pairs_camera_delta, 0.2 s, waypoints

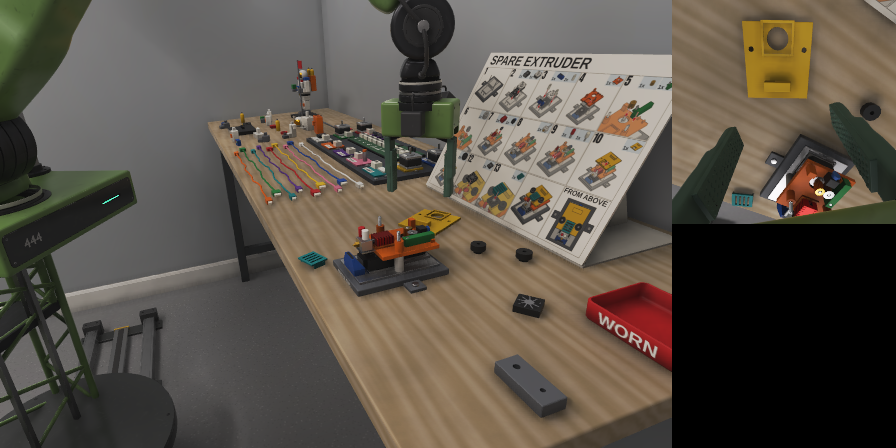R 137 -59 737, 6 92 38, 89 12 -44, 83. Base. Camera 317, -7 -92 -38

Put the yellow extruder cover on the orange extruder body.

position x=+24 y=+7 z=+39 rotation rx=+0.7 ry=+10.1 rz=+4.2 | base forward=+0 left=+0 turn_left=+0.0
